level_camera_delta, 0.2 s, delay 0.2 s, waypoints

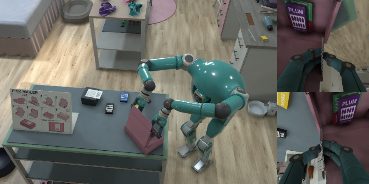R -31 1453 1162, -45 84 -30, 48 -5 -88, 0, tips 0 -8 145, 12 5 147, -12 6 146. L 89 1456 1002, -42 83 -35, 70 5 -71, 0, tips 0 7 145, 12 -8 146, -12 -6 146. Base. Camera 2467, 0 73 68, 100 0 0

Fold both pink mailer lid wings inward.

R510513507491500514500t500528481i500476487m500479488 L509511509489500513501t500471481i500521488m500524487 B499500500
